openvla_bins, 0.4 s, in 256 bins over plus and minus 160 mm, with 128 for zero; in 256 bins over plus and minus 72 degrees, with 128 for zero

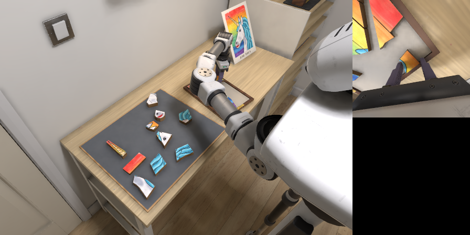R 230 -220 1292, 0 67 74, -17 -73 66, 46. Base. Camera 842, 0 -67 -74

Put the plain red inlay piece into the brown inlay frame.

127 118 116 128 128 128 107 128 128 128
